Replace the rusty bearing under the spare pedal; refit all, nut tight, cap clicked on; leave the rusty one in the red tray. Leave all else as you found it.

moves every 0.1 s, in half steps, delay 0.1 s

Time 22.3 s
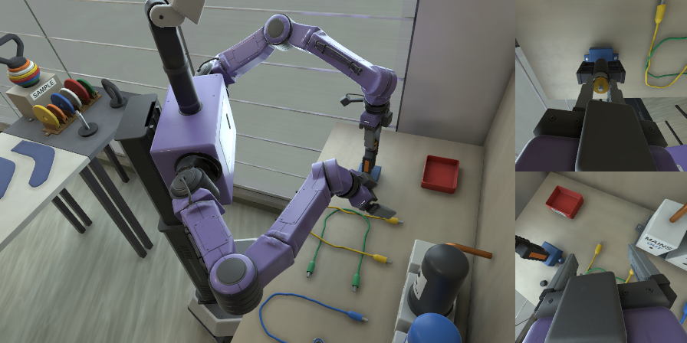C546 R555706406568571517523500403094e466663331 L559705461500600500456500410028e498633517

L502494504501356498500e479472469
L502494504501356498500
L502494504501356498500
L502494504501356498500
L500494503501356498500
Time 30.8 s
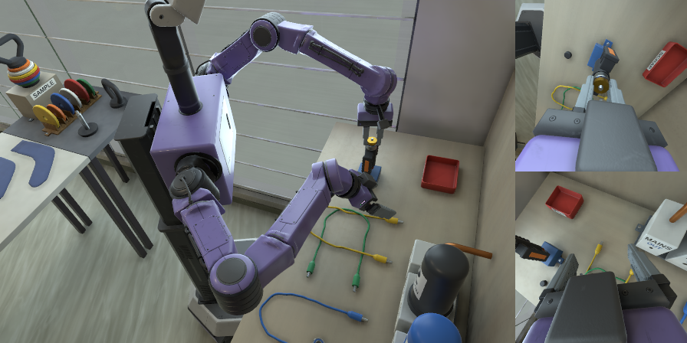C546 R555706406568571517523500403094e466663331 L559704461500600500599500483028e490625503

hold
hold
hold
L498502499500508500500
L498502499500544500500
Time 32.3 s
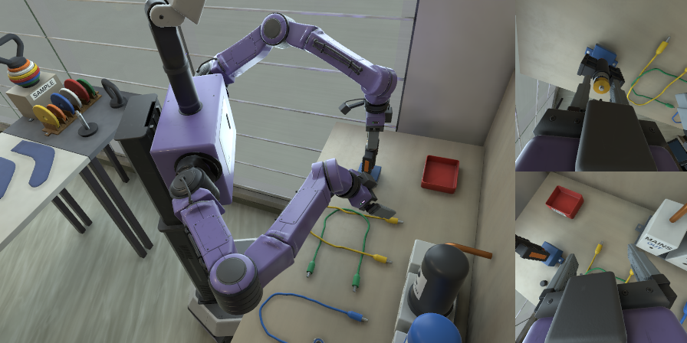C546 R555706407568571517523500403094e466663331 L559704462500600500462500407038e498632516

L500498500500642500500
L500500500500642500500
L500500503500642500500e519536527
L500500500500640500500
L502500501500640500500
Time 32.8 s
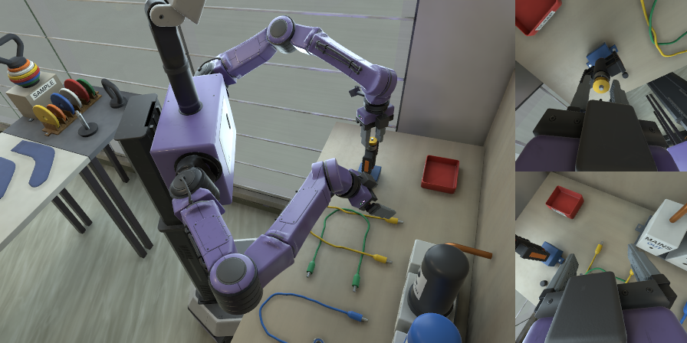C546 R555706407568571517523500403094e466663331 L559704462500600500401500483038e502639522

L500500500500640500500e516538519
L500500500500642500500
L500500500500642500500
L500500500500642500500e511540515
L499500502500640500500
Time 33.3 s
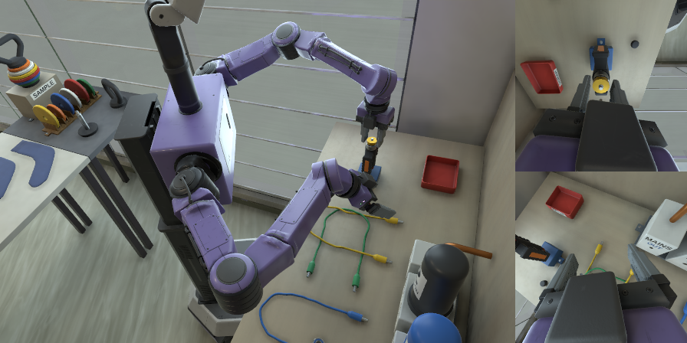C546 R555706407568571517523500403094e466663331 L559704461500600500433500574038e504647525

L500500500500640500500
L500500500500640500500e509540508
L500500500500642500500
L500500500500642500500e508542506
L502500501500634500500
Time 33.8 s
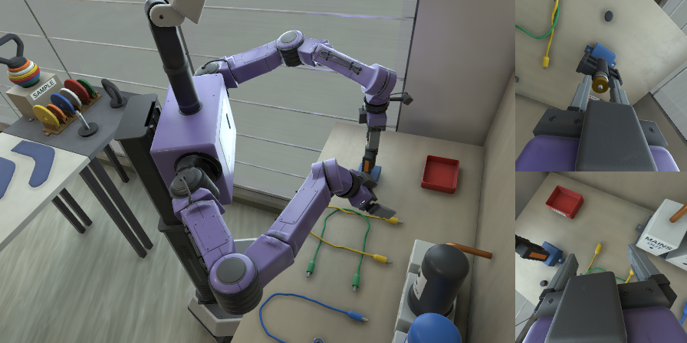C546 R555706407568571517523500403094e466663331 L559704461500600500527500596038e506655526

L500500500500596500500
L500500500500554500500
hold
L499500502500506500472
hold
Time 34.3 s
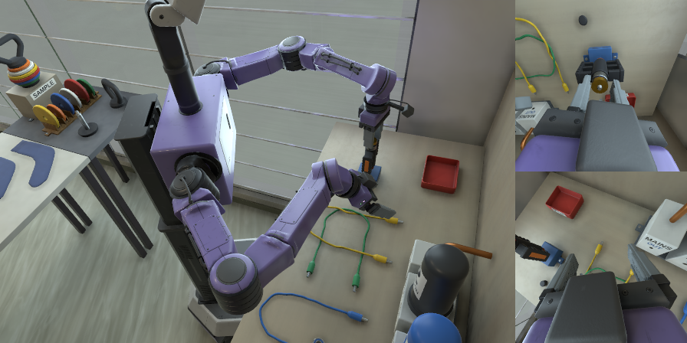C546 R555706407568571517523500403094e466663331 L559704461500600500565500576028e507658527

hold
hold
L502500504500492500500
L502498504500454500500e499494502
L500498503500410500500
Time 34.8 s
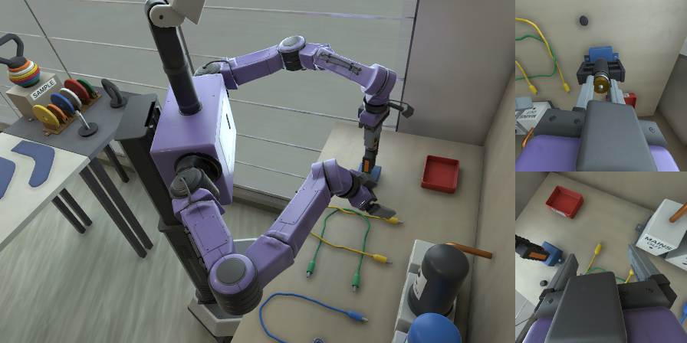C546 R555706406569571517523500403094e466663331 L559704461500600500560500580028e507658527

L500496503500378500500
L502496504500364500500e491462498
L502494504500358500500
L502494504500356500500
L502494504500356500500e488460492
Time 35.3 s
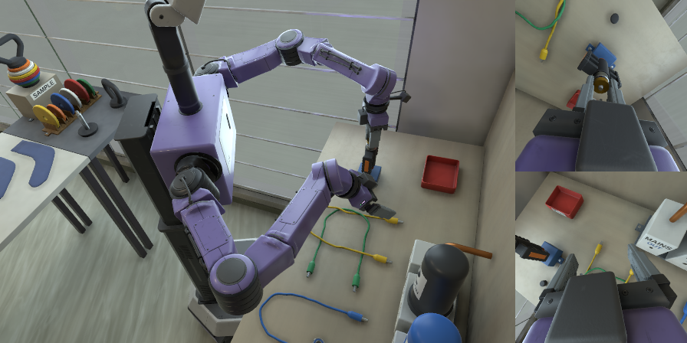C546 R555706406568571517523500403094e466663331 L559704461500600500473500596028e505650526

L502494504501356498500
L502494504501356498500
L502494504501354498500e488462487
L502494504501354498500
L502494504501354498500
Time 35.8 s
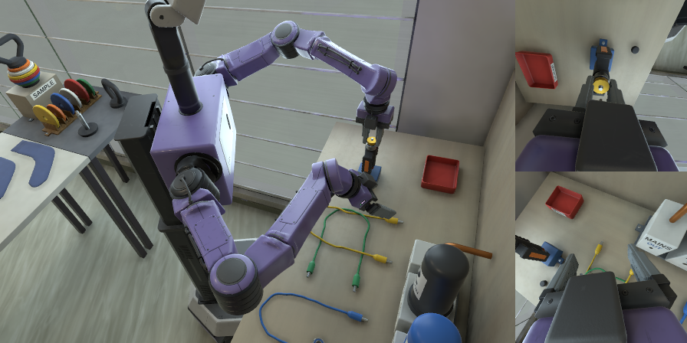C546 R555706406568571517523500403094e466663331 L559704461500600500404500529028e503643524

L502494504501356498500
L502494504501356498500e483462477
L502494504500356500500
L502494504500356500500
L502494504500356500500e481466470
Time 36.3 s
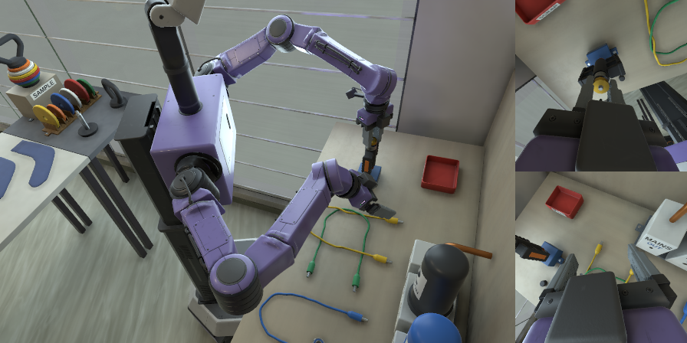C546 R555706406568571517523500403094e466663331 L559704461500600500424500435028e499635519

L502494504500356500500
L502494504500354500500
L502494504500354500500e479472466
L502494504500354500500
L502494504500356500500
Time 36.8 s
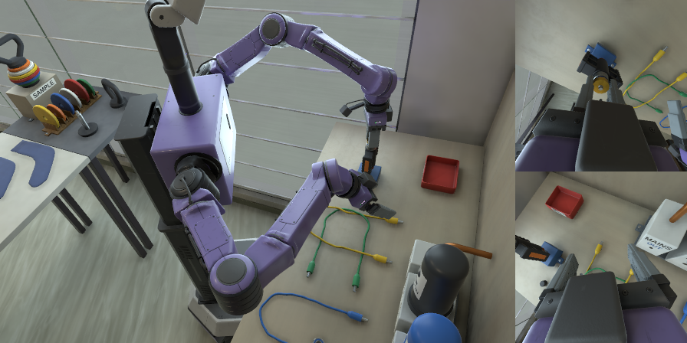C546 R555706406568571517523500403094e466664331 L559704461500600500515500401028e495629512

L502494504500356500500e479478463
L502494504501356498500
L502494504501356498500
L502494504501362498500e482486463
L502494504501400498500
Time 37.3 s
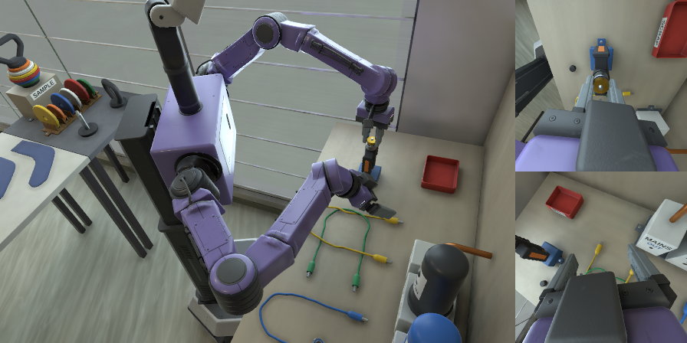C546 R555706406568571517523500403094e466663331 L559704461500600500591500459028e491625505

hold
hold
L502494504500492500500
hold
hold
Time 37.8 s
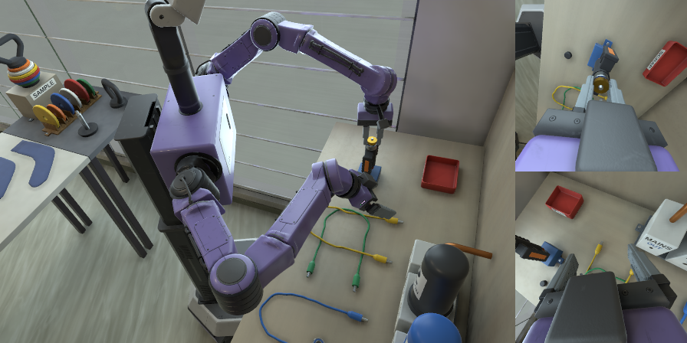C546 R555706406568571517523500403094e466663331 L559704461500600500598500482028e490625503

L502494504500498500510
hold
hold
hold
L498502499502524501500
